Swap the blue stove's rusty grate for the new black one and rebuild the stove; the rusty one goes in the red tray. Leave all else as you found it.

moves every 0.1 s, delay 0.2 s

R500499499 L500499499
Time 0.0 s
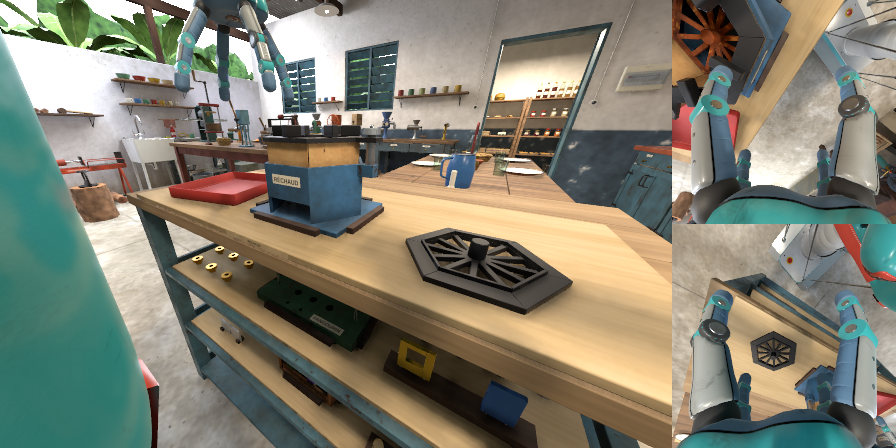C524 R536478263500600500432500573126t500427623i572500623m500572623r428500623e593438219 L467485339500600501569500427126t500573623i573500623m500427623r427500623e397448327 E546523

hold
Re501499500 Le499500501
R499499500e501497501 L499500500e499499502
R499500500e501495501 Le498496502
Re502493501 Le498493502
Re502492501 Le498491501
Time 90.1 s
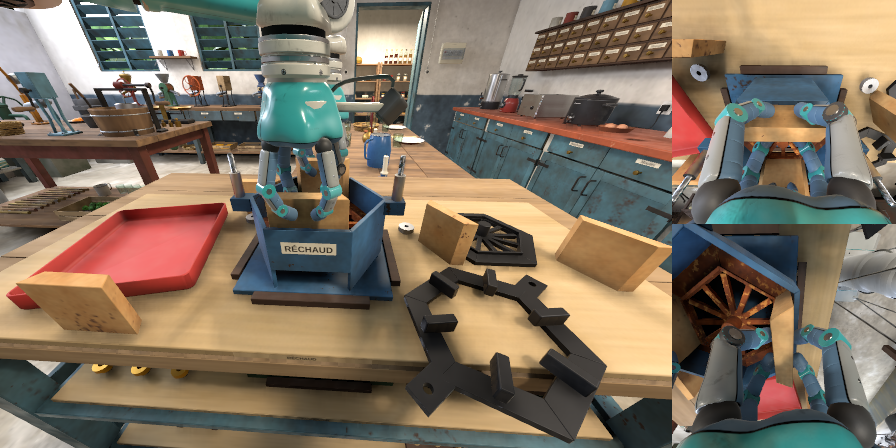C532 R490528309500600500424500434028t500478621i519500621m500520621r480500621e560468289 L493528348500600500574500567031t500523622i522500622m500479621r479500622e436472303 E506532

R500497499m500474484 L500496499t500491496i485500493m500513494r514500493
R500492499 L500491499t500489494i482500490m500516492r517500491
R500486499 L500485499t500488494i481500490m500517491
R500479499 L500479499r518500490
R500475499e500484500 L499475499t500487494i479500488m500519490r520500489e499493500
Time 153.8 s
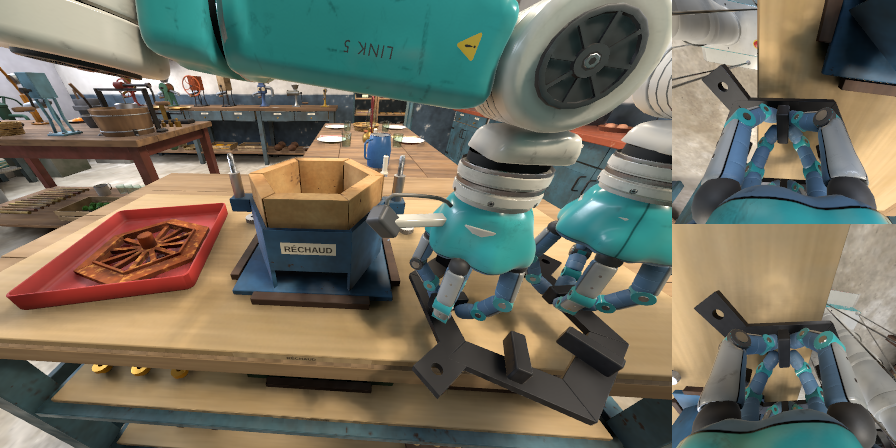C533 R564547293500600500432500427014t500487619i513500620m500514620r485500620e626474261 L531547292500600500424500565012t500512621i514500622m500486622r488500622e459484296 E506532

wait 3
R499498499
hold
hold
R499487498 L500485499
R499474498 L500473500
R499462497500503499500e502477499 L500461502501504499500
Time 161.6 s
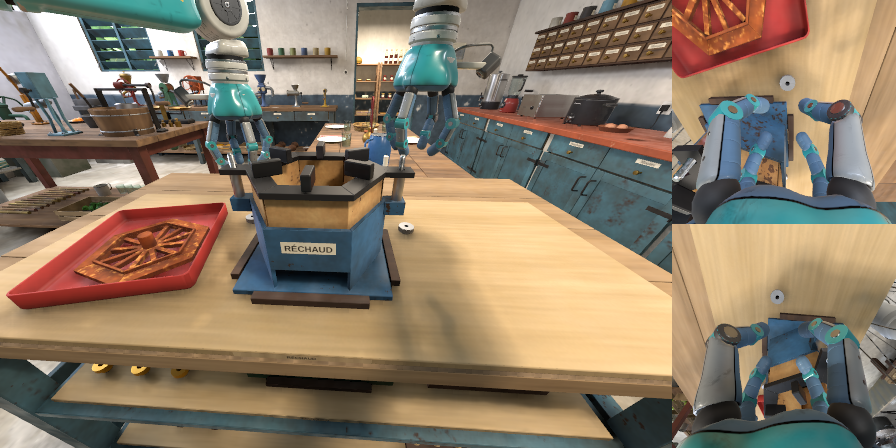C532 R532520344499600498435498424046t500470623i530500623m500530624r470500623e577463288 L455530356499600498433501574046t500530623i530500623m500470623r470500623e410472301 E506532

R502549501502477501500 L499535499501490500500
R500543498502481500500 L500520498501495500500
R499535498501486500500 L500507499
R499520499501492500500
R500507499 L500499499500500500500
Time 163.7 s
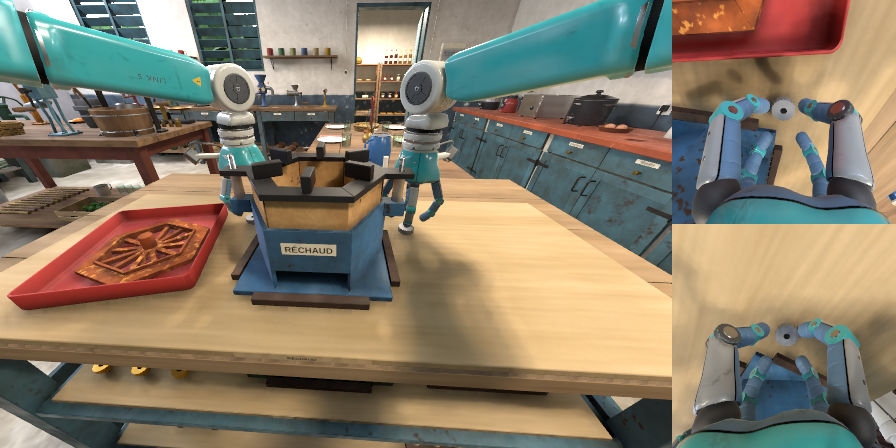C532 R535553347500600500473500404043t500471623i528500623m500528623r472500623e574482287 L454553357500600500420500560043t500529623i528500623m500472623r472500623e412484300 E506532

R499508498t500506499i492500498m500492498r508500498 L500508499t500499500i497500500m500503500r502500500
Rt500500501i501500501m500501501r499500501 Lt500495498i491500497m500508497r508500497
Rm500502501 Lt500493497i489500496m500510496r510500496
Rt500499501i502500501m500503501r498500501 Li490500496m500509497r509500497
Rt500509496i485500494m500486494r514500494 Lt500494498i490500496m500508497r509500497
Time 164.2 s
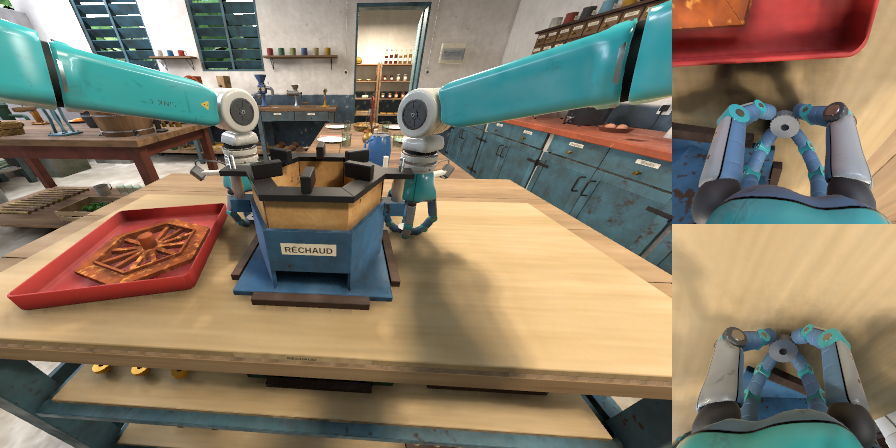C532 R535560346500600500473500404027t500479622i521500622m500520622r480500622e573487287 L454559357500600500420500560028t500522621i520500622m500481621r480500621e414489299 E506532

Rt500520490i471500484m500472484r528500484 L500498500t500493498i489500496m500509497r510500497
Rt500525484i465500475m500465475r534500475 Lt500492497i488500495m500510496r511500495
Ri468500476m500469477r532500477 Li487500494m500511495r512500494
Rt500522486i468500477m500469478 Lt500491496i486500493m500512494r514500493
Rr531500478 Lt500490495i485500492m500513493
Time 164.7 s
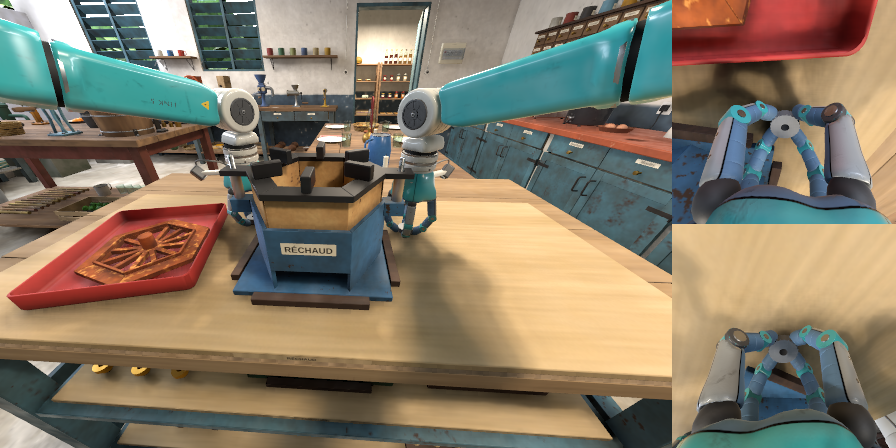C533 R535560346500600500473500404021t500482621i517500621m500517621r483500621e573486286 L454559358500600500420500560025t500521622i519500622m500483621r481500621e414489299 E506532

Lt500489495i483500492m500514493r515500493
Lt500488494i483500491m500515492r517500491
R500496499 L500496499i482500490m500516491r518500490
R500485499 L500486499500499500500t500487494i481500490m500517491r519500490
R501471500e509482503 L500473499500497500500t500486493i480500489m500518490r520500489
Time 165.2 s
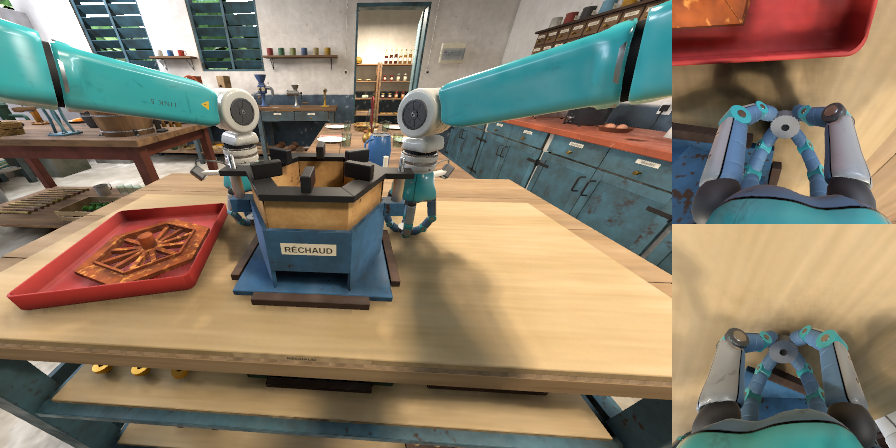C533 R535560346500600500473500404021t500482621i517500621m500517621r483500621e573486286 L454559358500600500420500560024t500521621i518500621m500483621r481500621e414489299 E506532

R501457499e510474505 L500460499500492500500t500485493i479501488m500519490r521501489
R500448499e511471503 L500452498500486500500t500484492i478501487m500520489r522501487
R500443499e508470503 L502447494500483500500i477501486m500521488r523501486
R499445498499498500500e506472500 L503449488500482500500t500483491i475501485m500522487r524501486
R495448492499485500500e506472499 L505450481500482500500t500482490i475501484m500523486r525501485
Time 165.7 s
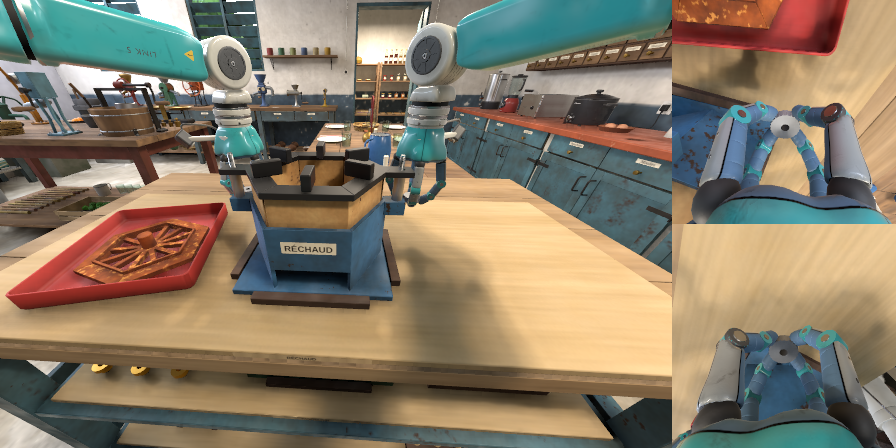C533 R535539346500600501473501404021t500482621i517500621m500517621r483500621e577476288 L454540357500600500412500547023t500520621i518500621m500484621r482500621e410480300 E506532

R491452485500471500500 L506454475500483500500i474501483m500523485r526501483
R487456480500462500500 L508455471500483500500t500481489i473501483m500524485r527501483
R483461475500459500500 L509457469500482500500t500480489i472501482m500525484r528501482
R481464472500459500500 L510459468500482500500t500479488i471501481m500526483r529501481
R481468471500460500500e501482498 L510464467499483500500i470501480m500527482r529501480
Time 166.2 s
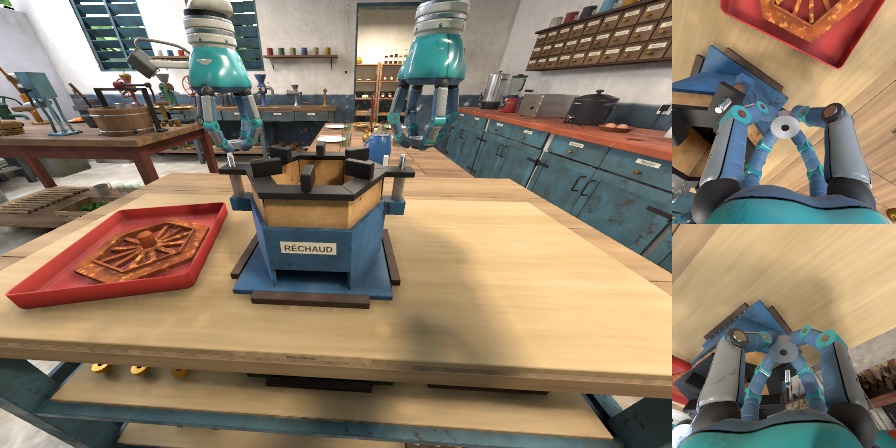C532 R530514339500600500518500402021t500482621i517500621m500517621r483500621e581461287 L458515345500600500401500516023t500520621i518500621m500484620r482500621e403468299 E506532

R485484476500467500500e502490498 L508481473499486500500t500478487i469501479m500528480r530501479
R490501484500477500500 L505500482500490500500e497503499
R494507492499488500500 L503506491e498509500
R496504496499496500500 L501503496e499506500
R498500497 L501501497e500500500
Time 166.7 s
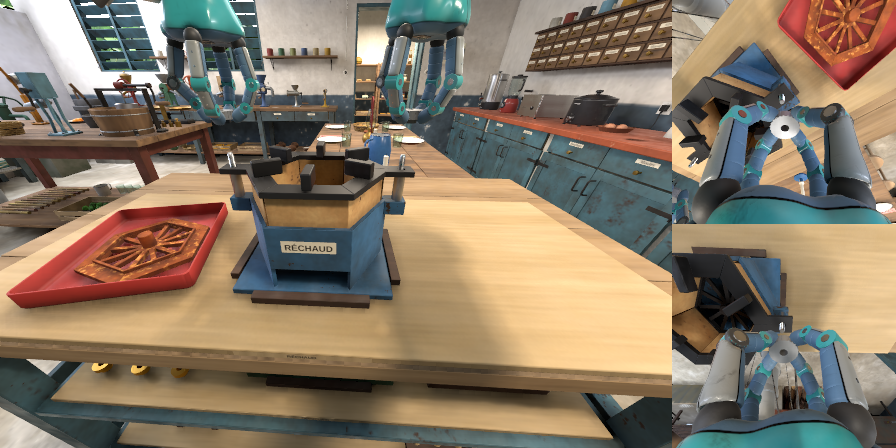C532 R522505328500600501570500429021t500482621i517500621m500517621r483500621e583455287 L462505332500600500400500491022t500519621i518500621m500484620r482500621e399462298 E506532

R499500496
R500498498 L500498498
hold
hold
hold
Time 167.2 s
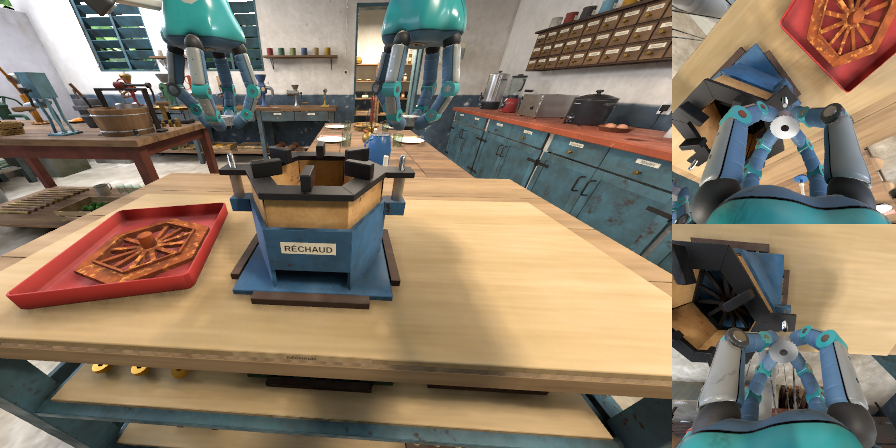C532 R522507327500600500571500430021t500482621i517500621m500517621r483500621e582456287 L462506331500600500400500491022t500519621i518500621m500484620r482500621e399463297 E506532

R501508499 L500507498
R501517499 L499515498
R500518498 L499517498
R500514499 L500514499
R500510499 L500510498
R500508498 L500507498
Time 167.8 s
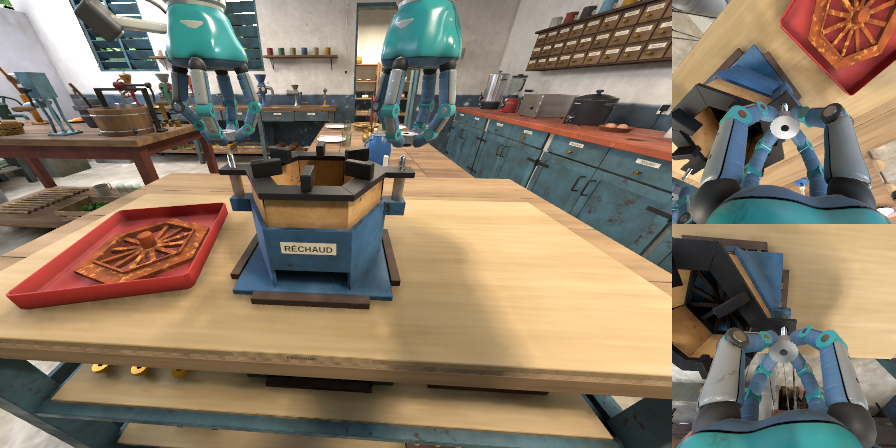C533 R522513327500600500571500429021t500482621i517500621m500517621r483500621e583460287 L462512331500600500400500491022t500519621i518500621m500484620r482500621e398466297 E506532

L500504499i470501478r530501478
R500500499
hold
hold
hold
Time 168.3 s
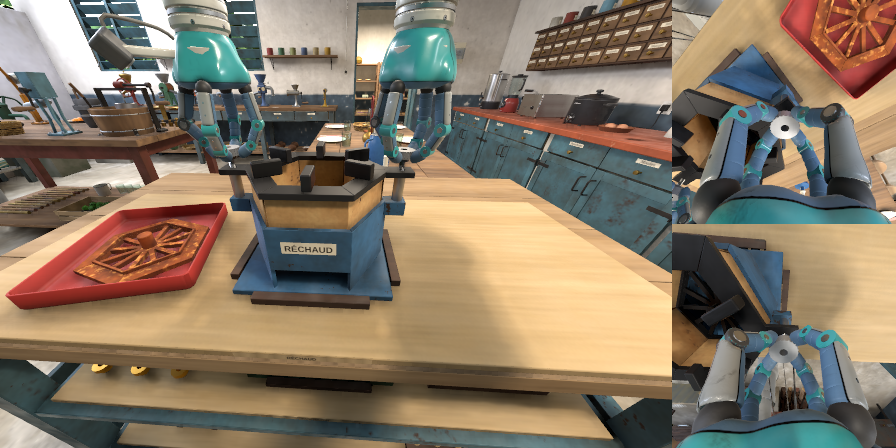C533 R522517327500600500571500429021t500482621i517500621m500517621r483500621e583462287 L462516331500600500400500491022t500519621i518500621m500484620r482500620e398468297 E506532

R500503499 L500503499i470501479r530501479
R500508499500503500500 L500507498500503500500
R500506499500522500500 L500506498500522500500
R500501499501543500500e500499500 L500502499500544500500
R499501499501553500500 L500500498499553500500
R500501499500555500500e499497500 L500500499499555500500
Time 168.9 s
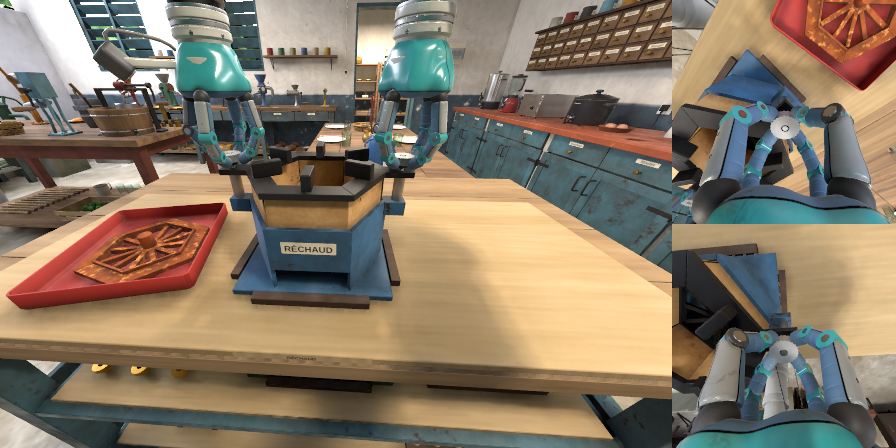C532 R522519327500600500553500415021t500482621i517500621m500517621r483500621e583463287 L462518331500600500401500514022t500519621i517500621m500484620r482500620e398469297 E506532

R500501499500556501500 L500500499499556500500
R500501499500556501500 L500500499500556500500
R500501499500555500500 L500500499500556500500
R500501499500556500500e499498500 L501500500499556499500i470501479r530501479
R500501499500556500500 L501500500499555499500i470501479r530501479
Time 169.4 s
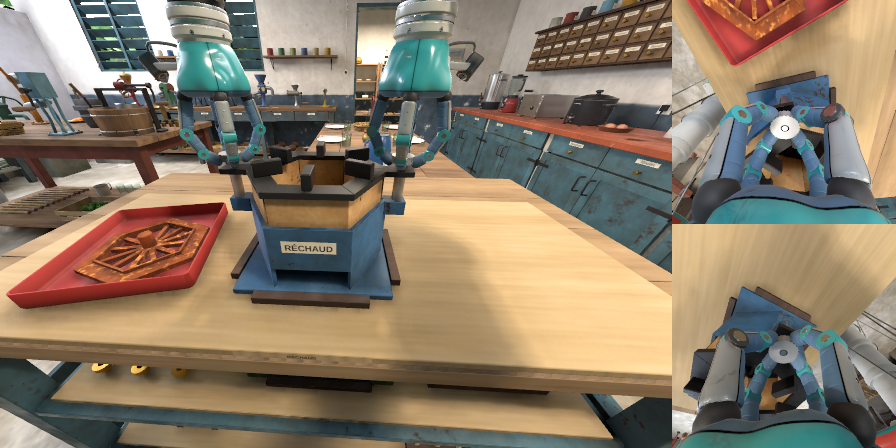C532 R522519327500600501456500410021t500482621i517500621m500517621r483500621e583462287 L461518331499600500460500592022t500519621i518500621m500484620r482500620e398469297 E506532

R500501499500555500500e498495500 L501500500500555500500i470501479r530501479
R500501499500555500500 L502500500500555500500i470501479r530501479
R500501499500555501500 L502500500500556500500i469501479r530501479
R500501498500555501500 L502500500499556499500t500479487i469501479r530501479
R500501498500556501500e500498500 L502500499499556499500i470501479r530501479
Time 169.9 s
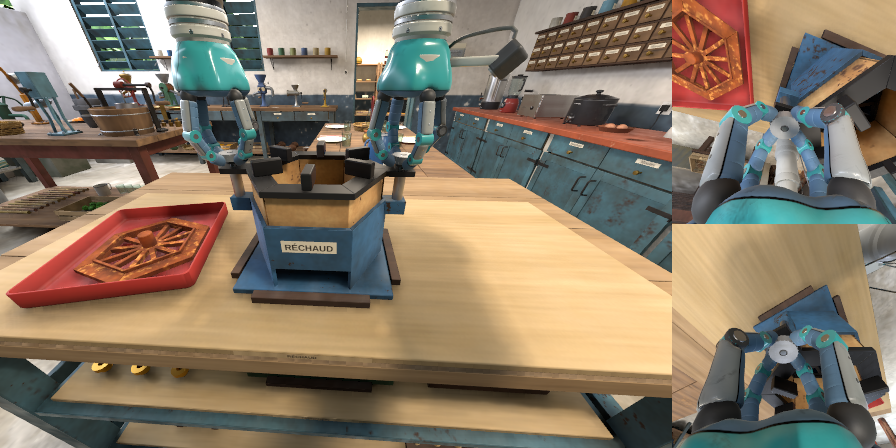C532 R522518327500600501400500491021t500482621i517500621m500517621r483500621e583459287 L461518331500600500558500581022t500519621i518500621m500484620r482500620e398469297 E506532

R500501498500556500500 L503500499500555500500i469501479r530501479
R500501498500555500500 L503500499500555500500i469501479r530501479
R500501498499555500500e498497500 L503500499499556500500i470501479r530501479
R500501498499555501500 L503500498499556500500i470501478r530501478
R500501498500555500500 L503500498499556499500i470501478r530501478
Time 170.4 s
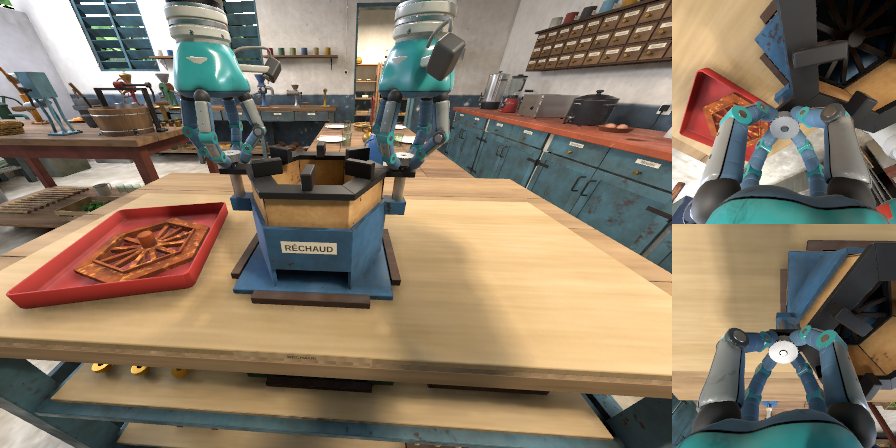C532 R522519327500600501441499581021t500482621i517500621m500517621r483500621e583459287 L461518331500600500600500492022t500519621i518500621m500484620r482500620e398469297 E506532

R500501498500556500500e498496500 L503500498499556499500i470501478r530501478
R500501498500556500500 L502500498500556500500i470501479r530501478
R500501498500555500500 L502500497500555500500i470501479r530501478
R500501498500555500500e498496500 L502500497499555500500i470501479r530501478
R500501498500556500500 L502500497499556500500i470501479r531501478
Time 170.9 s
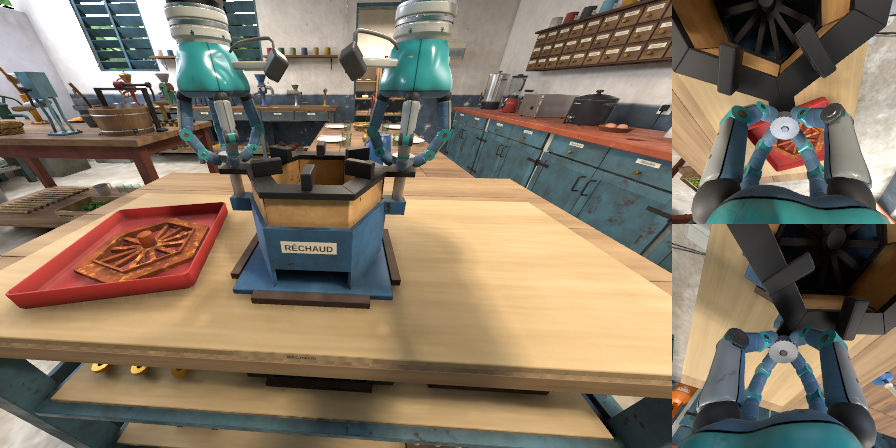C532 R522519327500600500539500592021t500482621i517500621m500517621r483500621e582456287 L461518331500600501544501410022t500519621i517500621m500483620r482500620e398469297 E506532

R499501498500556500500 L502500497499556500500
R499501498500555500500t500516491i475499484m500475485r525499485e498494499 L501500497499556500500t500484491i476501485m500523486r524501485
R499501498500555500500t500506498i490500496m500491496r509500496 L501500497499556500500t500494497i491500496m500508496r509500496
R499501498500551500500t500499500i501500500m500501500r499500500 L501500497500552500500t500501500i501500500m500499500r499500500
R499501498500533500500t500498500i502500500m500502500r498500500 L500500497500533500500t500502500i502500500m500498500r499500500
